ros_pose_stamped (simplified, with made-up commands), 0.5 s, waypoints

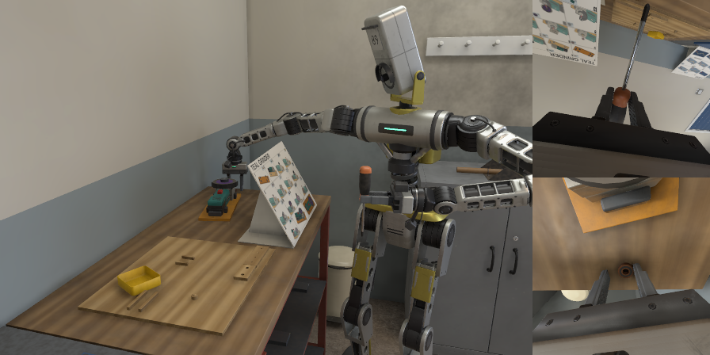R 88 -748 15, 0 0 -100, 58 -82 0, 42. L 409 46 215, 50 -87 0, 87 50 0, 26. Base. Camera 1433 539 584, -74 -61 -27, -63 77 -1
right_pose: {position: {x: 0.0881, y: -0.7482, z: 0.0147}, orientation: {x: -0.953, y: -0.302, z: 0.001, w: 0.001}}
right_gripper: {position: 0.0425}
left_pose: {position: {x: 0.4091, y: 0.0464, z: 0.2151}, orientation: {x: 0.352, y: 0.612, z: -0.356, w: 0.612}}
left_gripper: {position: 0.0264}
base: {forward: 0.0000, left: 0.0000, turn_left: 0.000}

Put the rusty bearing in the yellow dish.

right_pose: {position: {x: 0.0872, y: -0.7479, z: 0.0721}, orientation: {x: -0.953, y: -0.301, z: -0.002, w: -0.001}}
left_pose: {position: {x: 0.4089, y: 0.0464, z: 0.2153}, orientation: {x: 0.352, y: 0.612, z: -0.357, w: 0.612}}
left_gripper: {position: 0.0007}
